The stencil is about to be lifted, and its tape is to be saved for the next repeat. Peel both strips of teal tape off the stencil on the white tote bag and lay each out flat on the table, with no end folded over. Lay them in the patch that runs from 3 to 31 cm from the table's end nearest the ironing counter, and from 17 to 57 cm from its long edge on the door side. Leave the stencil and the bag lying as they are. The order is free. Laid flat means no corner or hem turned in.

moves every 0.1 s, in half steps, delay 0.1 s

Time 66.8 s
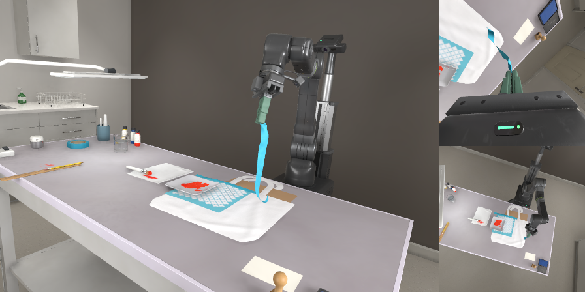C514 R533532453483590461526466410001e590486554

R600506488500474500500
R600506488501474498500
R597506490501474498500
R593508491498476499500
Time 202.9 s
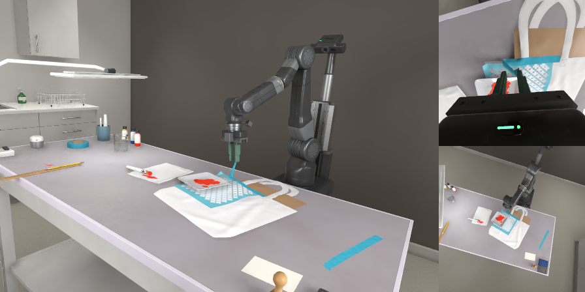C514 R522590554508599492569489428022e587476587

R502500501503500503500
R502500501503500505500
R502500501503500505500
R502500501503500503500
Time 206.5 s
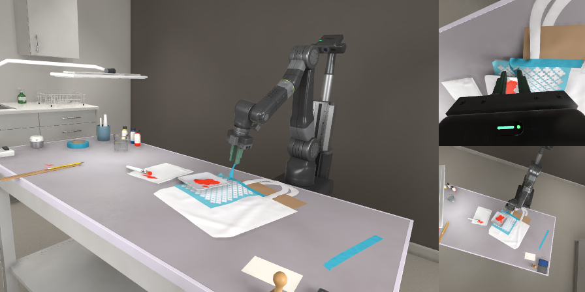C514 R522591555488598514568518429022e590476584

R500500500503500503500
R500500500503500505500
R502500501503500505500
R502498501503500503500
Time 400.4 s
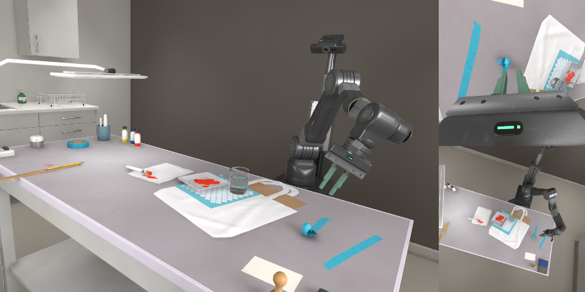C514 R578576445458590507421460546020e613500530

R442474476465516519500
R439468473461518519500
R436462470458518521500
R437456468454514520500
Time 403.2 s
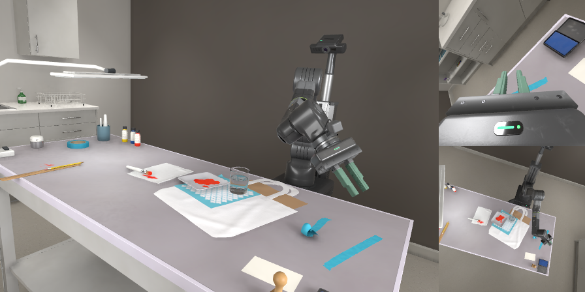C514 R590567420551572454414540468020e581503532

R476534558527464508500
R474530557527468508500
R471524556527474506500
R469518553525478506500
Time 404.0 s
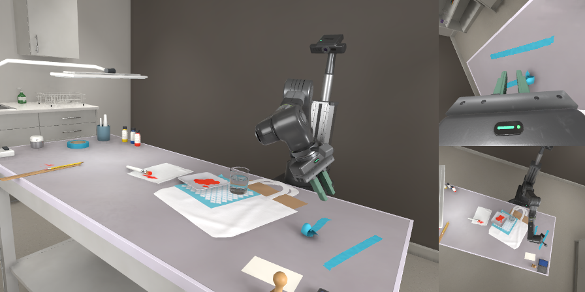C514 R579578441553585503426549454020e573513526

R482502526512492502500
R488502519508494502500
R492500512506496502500
R498498508
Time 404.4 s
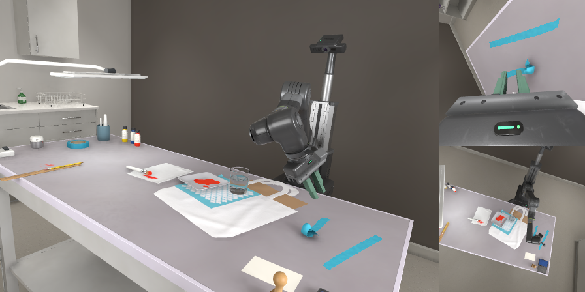C514 R576579446552585513427551454020e571515525

hold
hold
hold
R495522496500500500497
R490550491
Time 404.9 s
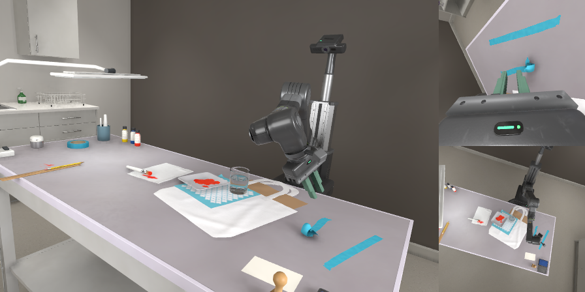C514 R575579446552585514428552454020e571516525

R486572485
R484578483
R491568489
R499552496
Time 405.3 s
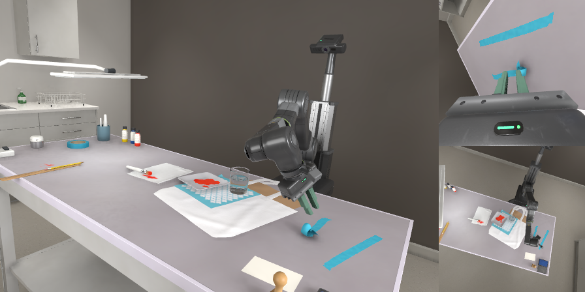C514 R572595443552584514428552454017e568525520

R510536503
R513528504
R509514505
hold
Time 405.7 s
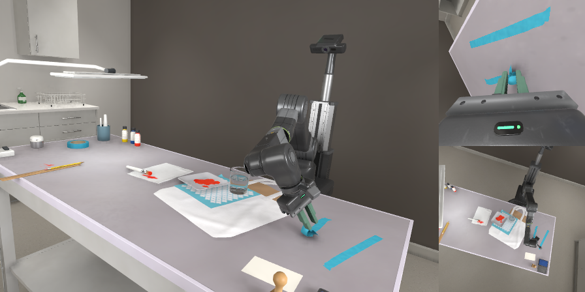C514 R574602442552584514428552454017e568526519

hold
R506502502
R510508503
R511512503
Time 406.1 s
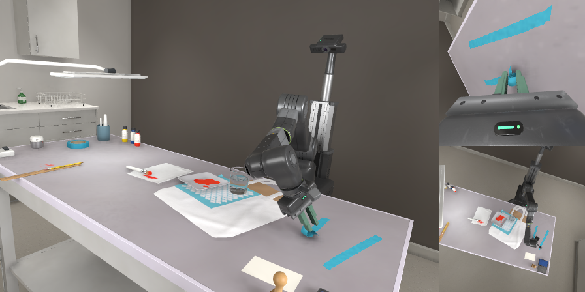C514 R575603443552584514428552454017e569526519

R511512503
R511512505
R509512505
R507512504
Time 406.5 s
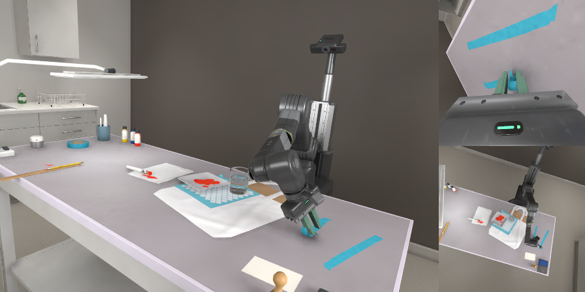C514 R577607443552584514428552454017e570525518

R507510504
R505506504
hold
hold
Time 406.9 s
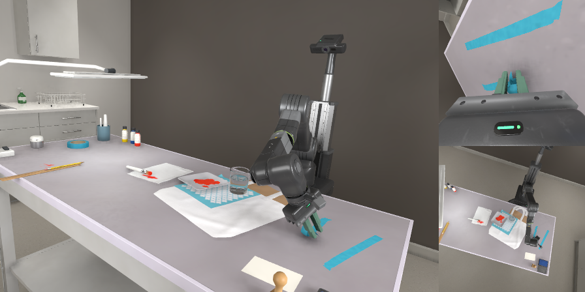C514 R578609443552584514428552454017e570526518

hold
R499498504500498500483
hold
hold
hold
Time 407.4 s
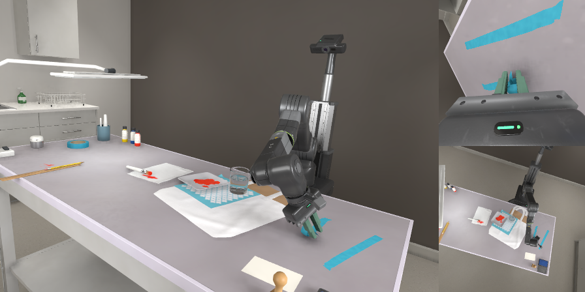C514 R578609443552584515428552454016e570526518

hold
hold
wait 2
R499496502501508502500
R499492502505514504500
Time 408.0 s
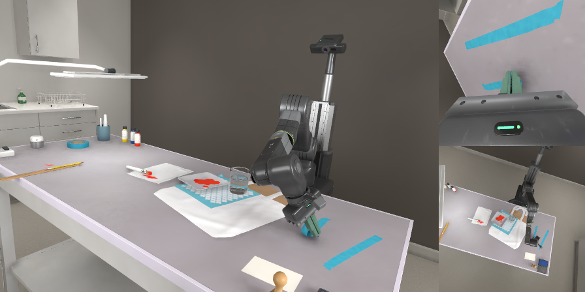C514 R578609443551585514428552454001e570526518

R499488504509522505500
R498488506510528507500
R498484508510532507500
R498484508512534508500
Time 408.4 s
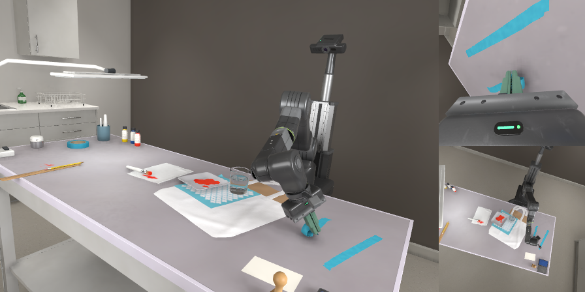C514 R578607444550586511419551471001e571523520

R496484507512534508500
R496484505512534508500
R496482505511536505500
R498484506511536505500
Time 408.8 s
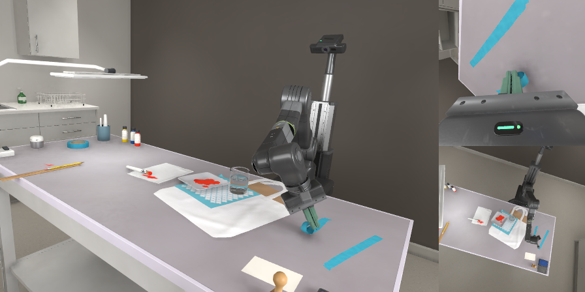C514 R577604445548588507412548498001e571518523

R498484508511534505500
R498484508511534505500
R496484507511536505500
R498486506511536505500
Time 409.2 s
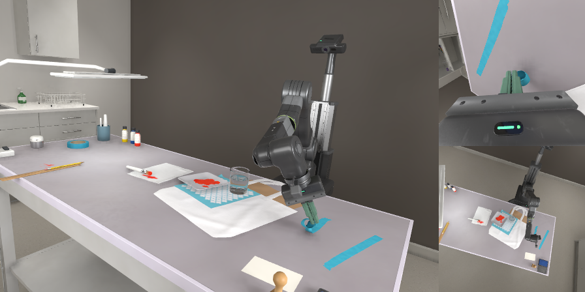C514 R577600446546589502414544525001e572513526

R498486506511534503500
R500490506512534502500
R500490506512534502500
R502490509514534502500
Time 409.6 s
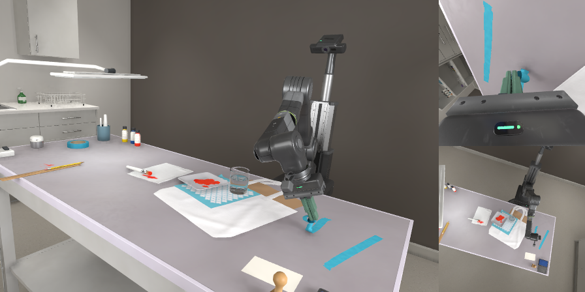C514 R576598447544590498424538553001e574509530

R502492509515534500500
R500492506513536500500
R500490506512536502500
R502490509512534502500
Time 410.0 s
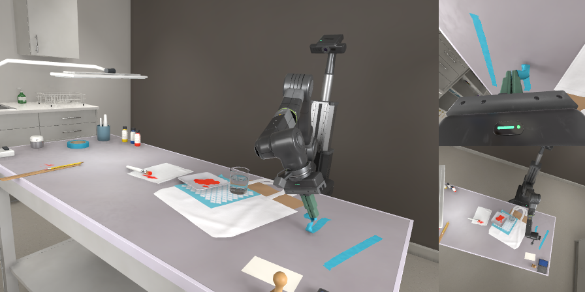C514 R576597448543590496439532572001e574507531

R502490507513534500500
R500492506513536500500
R500490506513536500500
R500490506511534499500
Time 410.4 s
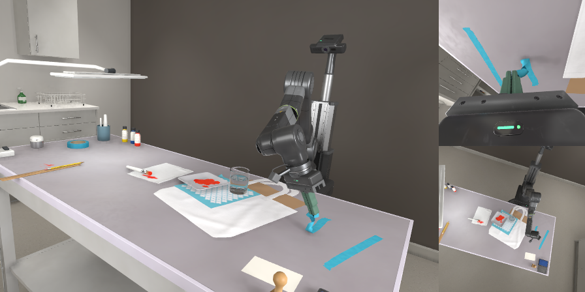C514 R577595449541591493463524590001e576504534

R500490506511534499500
R500492508513536500500
R502490509513536498500
R502490507511534497500
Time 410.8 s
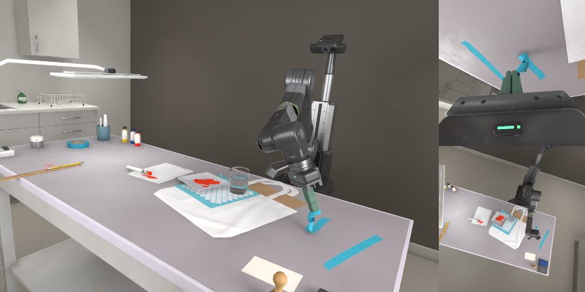C514 R577593450540591490488515598001e576502536

R500492506511534499500
R500492506511536499500
R500490506511536497500
R500490506511536497500
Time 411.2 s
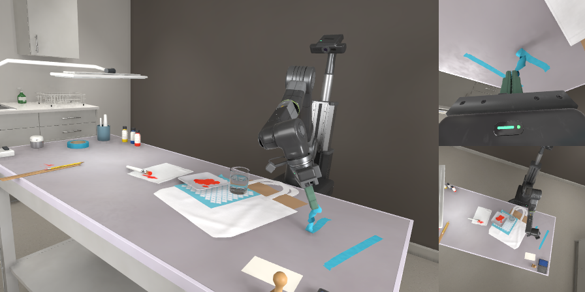C514 R577591451539591488515507599001e577499538

R500492508511534497500
R502490509511534497500
R502490507509536497500
R502490507509536497500
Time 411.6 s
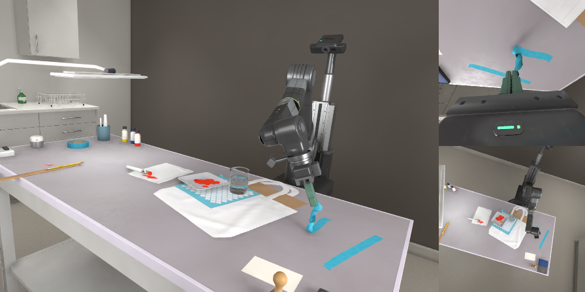C514 R577590452537592486537500593001e578498540

R500492506511536497500
R500492506511536497500
R502492509509534497500
R502490509507534496500
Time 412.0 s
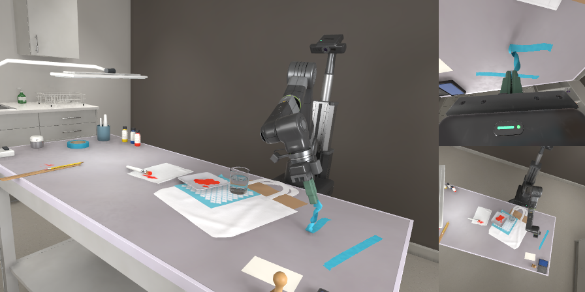C514 R577589453535592483560492579001e579496542

R501494511506536495500
R502498513506538495500
R504498516504538495500
R504498516504536495500
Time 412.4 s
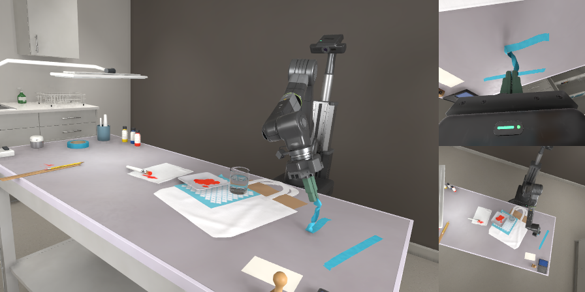C514 R577588455533592478579486560001e581493546

R502498515504536495500
R502498513504536495500
R504498514502536494500
R504498514502536494500
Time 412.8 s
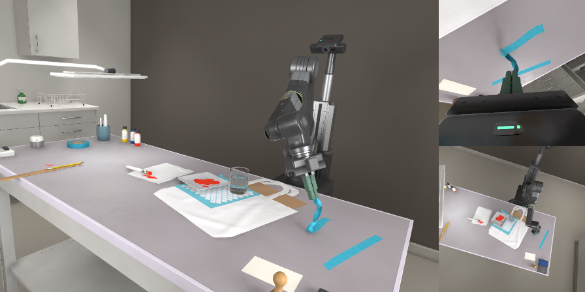C514 R578588458530591471591481536001e583489550

R504498516502536494500
R504498516502538494500
R504498516502538492500
R502498513502536492500
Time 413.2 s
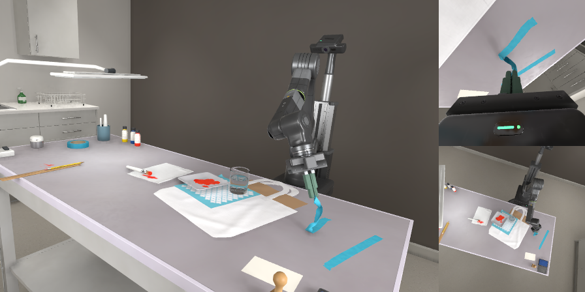C514 R579588461525590465597476509001e585486555

R502500513502530494500
R503500511501524496500
R502498507501514498500
hold
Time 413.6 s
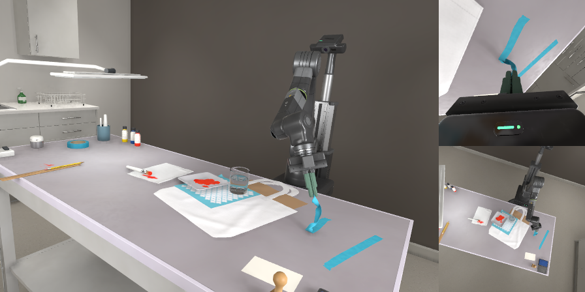C514 R579588463521589461595472489001e587484559

hold
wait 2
R502498507495508494500
R503498509492516491500
R503498511491524489500
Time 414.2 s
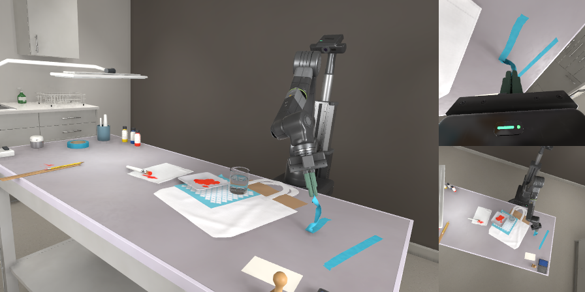C514 R579588463522589459595471487001e588484559

R504498514489530488500
R504498516487534488500
R506498516489534488500
R506500514490534491500
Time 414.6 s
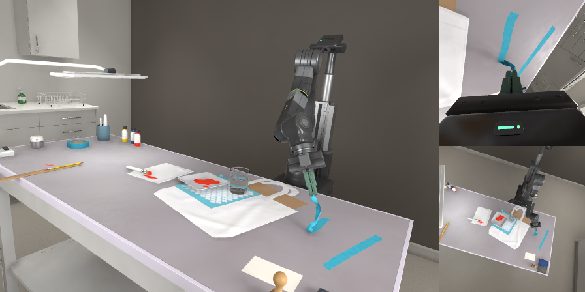C514 R580588465519583448587461471001e590482563

R506500514490536493500
R506498516492536491500
R506498516493534489500
R503500511494532484500
